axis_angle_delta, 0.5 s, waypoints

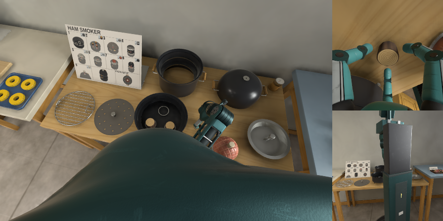R 354 -255 41, 0 0 -100, -100 10 0, 69, tips 0 -43 152, 37 22 152, -37 22 152. Base. Camera 92 -11 776, 44 -8 -89, -17 -99 0

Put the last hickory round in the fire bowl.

position: -0.2 0.0 -0.3; rotation: 0.40 0.78 -0.48 0.3; gripper: 4.3; thumb: 0.0 1.4 0.0; index: -1.2 -0.7 0.0; middle: 1.2 -0.7 0.0
base: 0.0 0.0 0.0
